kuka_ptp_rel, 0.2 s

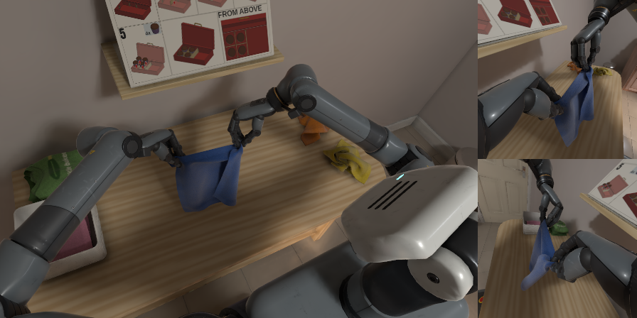R joints 35 53 -22 120 86 -75 10, 509 -91 1083, -23 23 -94, 63 78 3, 0, tips 18 45 121, 25 59 124, 6 56 123, -13 53 121. L joints 57 73 -54 113 114 -48 7, 529 85 1068, -34 -41 -85, -72 69 -4, 0, tips 15 -41 124, 24 -52 125, 6 -52 125, -13 -47 121. Torso joints 708. Base. Camera 66 227 1757, 48 -34 -81, -46 -88 10

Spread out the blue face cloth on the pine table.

R: PTP_REL {A1 -2.43, A2 -0.22, A3 0.17, A4 -0.35, A5 -0.63, A6 1.89, A7 1.60}
L: PTP_REL {A1 1.64, A2 2.46, A3 -0.31, A4 3.49, A5 -3.77, A6 0.43, A7 3.45}
